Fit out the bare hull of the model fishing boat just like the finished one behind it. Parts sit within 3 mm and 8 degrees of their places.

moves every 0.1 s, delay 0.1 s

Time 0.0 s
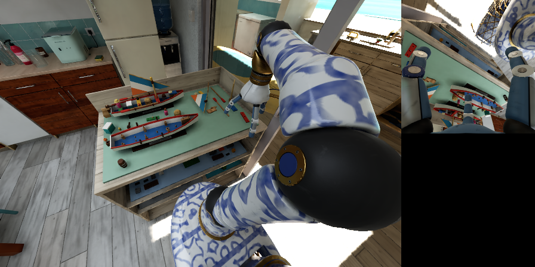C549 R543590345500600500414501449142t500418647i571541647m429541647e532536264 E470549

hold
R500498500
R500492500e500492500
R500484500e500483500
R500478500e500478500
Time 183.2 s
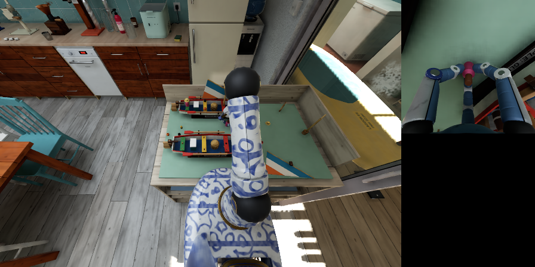C557 R544679385500600500482500598019t500484646i516509646m485509646e527562326 E500557

R500491500
R499481499
R495469496
R491460494500499500500
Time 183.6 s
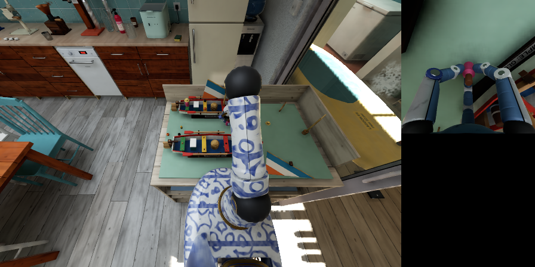C557 R543675384500600500482500598019t500484646i516510646m485509646e527560324 E500557

R484458489500495500500
R477461485499490500500
R469468480499485500500
R463476477499482500500
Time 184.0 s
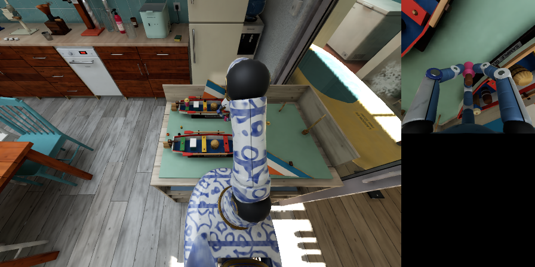C557 R537658380500600500475500597019t500484646i516510646m485509646e525550313 E500557

R458483473500478500500
R454489470500474500500
R450495468499470500500
R447500466499468500500
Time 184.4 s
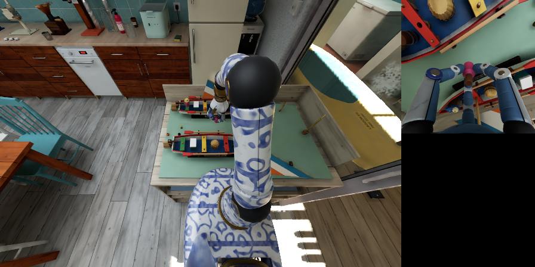C557 R519650369500600501446499584019t500484646i516510646m485509646e523542301 E500557

R446502466499468500500
R446503465499468500500
R446504466500470500500
R448504467500474501500e485499489
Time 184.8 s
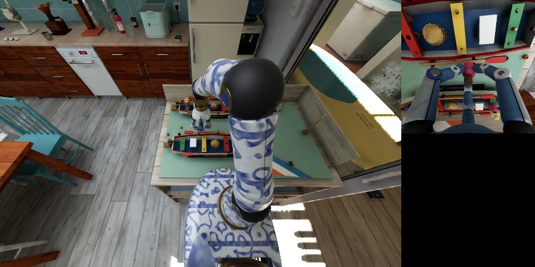C557 R497651354501600500413501550019t500484646i516510646m485509646e519539293 E500557

R454505470499480501500
R463507476499486500500
R476510485500491500500
R487511492
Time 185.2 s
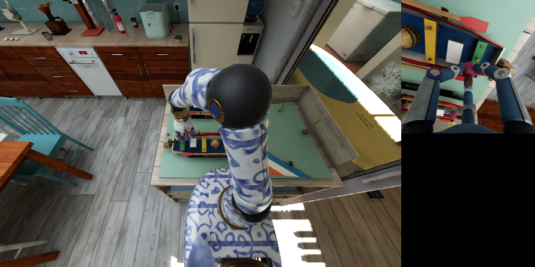C557 R477654341501600500402501521019t500484646i516510646m485509646e513539289 E500557

R495507497499499501500
hold
hold
hold
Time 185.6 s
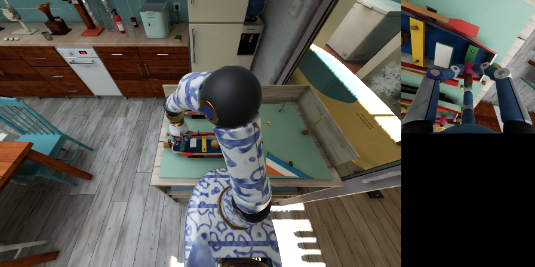C557 R474657339501600500401501517019t500484646i516510646m485509646e511540290 E500557

hold
R501500500501500500500
R501501500503499501500
R501502500
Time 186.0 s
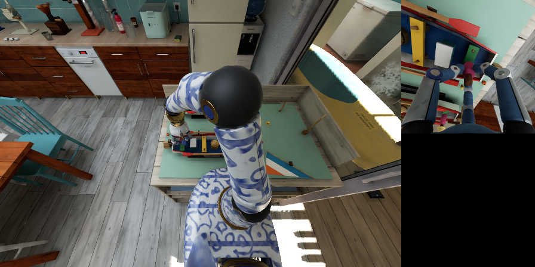C557 R474657339500600501401500517019t500484646i516510646m485509646e511540290 E500557

R501504500
R500505500i491494496m511495495
R500504500
R500504500
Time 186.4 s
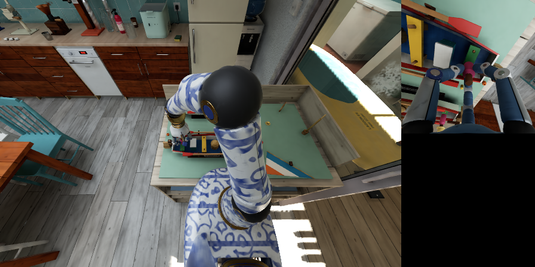C557 R474658339499600502401499516019t500484646i516509646m485509646e511540290 E500557

R500504500
R500504500
R500504500
R500505500
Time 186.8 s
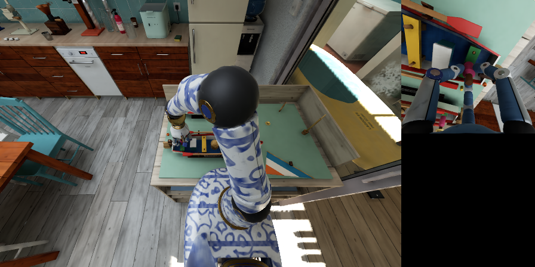C557 R474660339499600502401499516019t500484646i516509646m486509646e510541291 E500557

R500505500
R500503500501500500500
R500500500500500500500
hold
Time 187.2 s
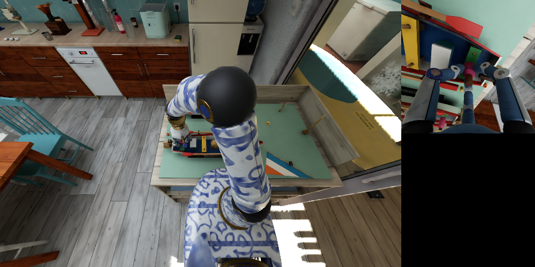C557 R474661339499600503401499516018t500484646i516509646m486509646e510541292 E500557

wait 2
R500500500
hold
Rt500505497i492496496m507495496
Rt500502499i497499499m503498499
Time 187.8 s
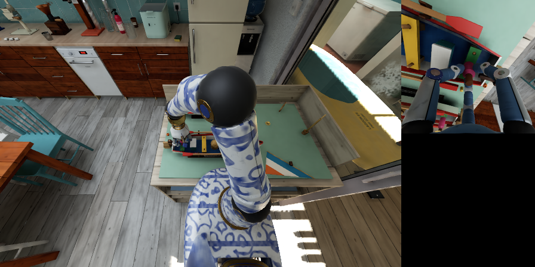C557 R474661339499600502401499516018t500484646i516509646m486509646e510541292 E500557

Rt500499500i501500500m499500500
Rt500499500i501501500m499501500
Rt500498500i502501500m499501500
Rt500498500i502501500m498502500
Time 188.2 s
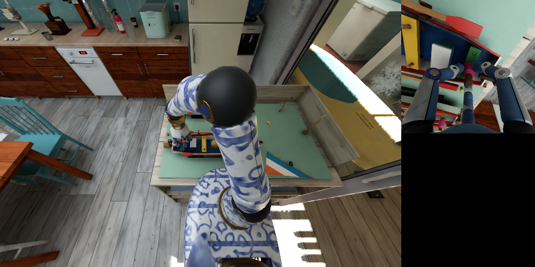C557 R474661339499600502401499516022t500482646i517510646m484510647e510541292 E500557

Rt500498500i502501500
Rt500497500m498501500
hold
Rt500498500m499500500
Rm499500500
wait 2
R500490500t500497500i502501500m497501500
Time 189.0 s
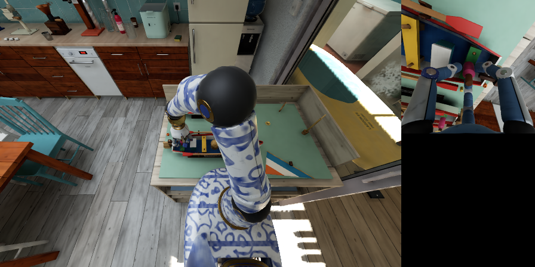C557 R474661339499600502401499516028t500478646i519511646m481511647e510541292 E500557

R501480500
R502472500m498501500
R506470501500501500500
R519478506500503500500
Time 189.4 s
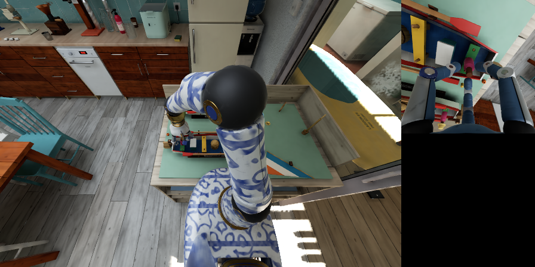C557 R474654340499600502401499516033t500475646i521512646m479512647e513539288 E500557

R534489512500505500500
R549500518500508500500
R558505520500510500500
R563507522500512500500
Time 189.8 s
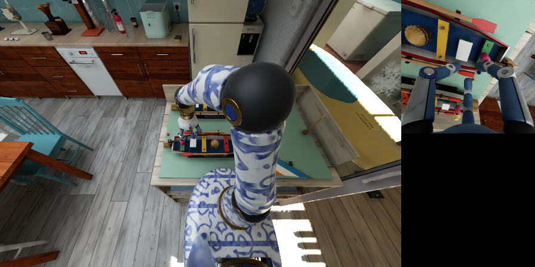C557 R487649344499600502403498523033t500475646i521512646m479512647e520536286 E500557

R564507522499514500500
R564508522499516500500
R563508522500517499500
R564508522500517499500
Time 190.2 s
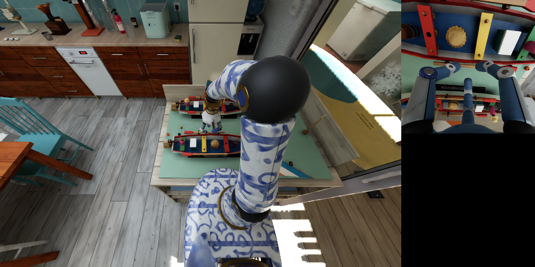C557 R514652354498600501409498542033t500475646i521512646m479512647e526537291 E500557

R563507523500518500500
R563507523500518500500e510511525
R564507522500518499500
R563507522500518499500
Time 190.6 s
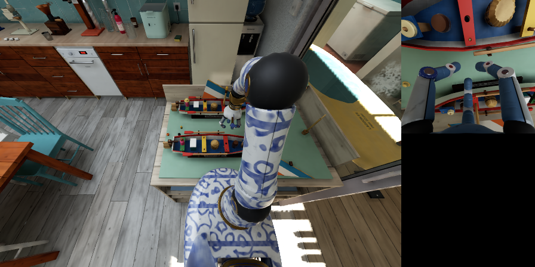C557 R541655364498600501424498564033t500475646i521512646m479512647e531541300 E500557

R563507522500518499500
R564507522500518500500
R564507523500517500500
R564508523500516499500
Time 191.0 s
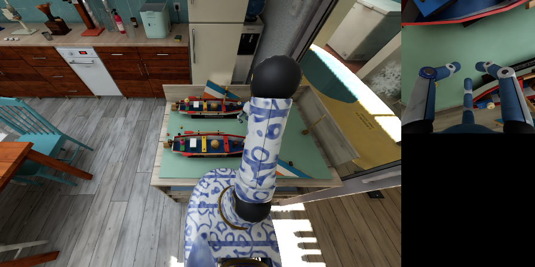C557 R569658373499600500443499582033t500475646i521512646m479512647e540548313 E500557

R563508522500515499500
R562509522501514499500
R560511522501512499500
R551516519501509499500
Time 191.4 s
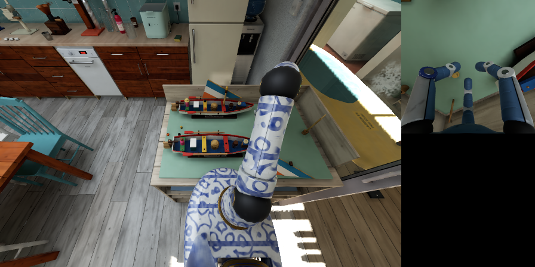C557 R596662383499600500463500593033t500475646i521512646m479512647e553562325 E500557

R539521514501507500500
R523521509501504500500
R510518505
R502510502
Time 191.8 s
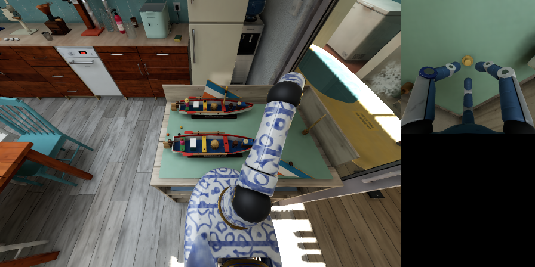C557 R613670389499600499474500596033t500475646i521512646m479512647e565576331 E500557

hold
hold
hold
hold
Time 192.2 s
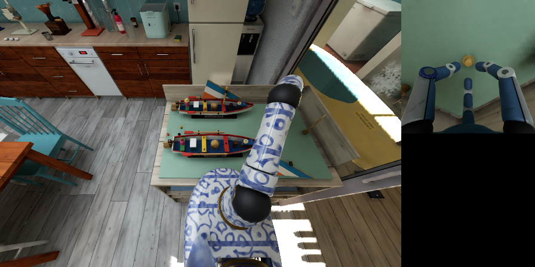C557 R614672389499600500474500596033t500475646i521512646m479512647e566578332 E500557

hold
R500510501t500502500i498499500m502499500e497508505
R500520502499500499500i498499499m503498499e498514508
R500524501t500505498i493496497m507496497
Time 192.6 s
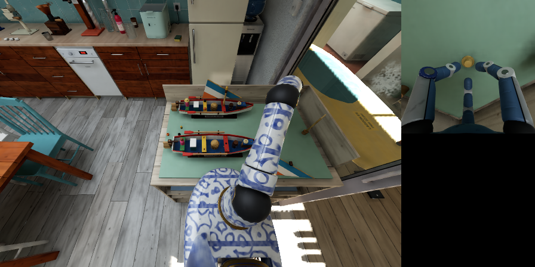C557 R614675390499600500473500596032t500476646i521512646m479512647e565579333 E500557

R500521500t500500501i500500501m501500500
R500513499t500503499i497498499m503498499
Rt500500501i502501502m498501502
Rt500502500i498499500m501499500
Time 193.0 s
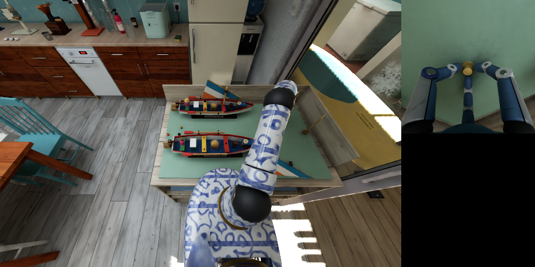C557 R614683390500600499473501596025t500478646i518510646m483510645e566584334 E500557

Rt500504499i495497498m505497498
Rt500502500i499499500m501499500
Rt500504501i497498501m502499501
Rm501499502
Rt500504501i497499501m503499501
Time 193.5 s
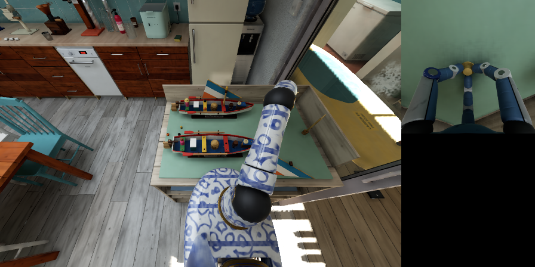C557 R614682390500600499473501596020t500482646i516509646m485509646e566584334 E500557

Rt500505500i496498500m504498500
Rt500502499i499499499m501499499
Rt500504498i495497497m505497497
Rt500507496i490494495m510494495
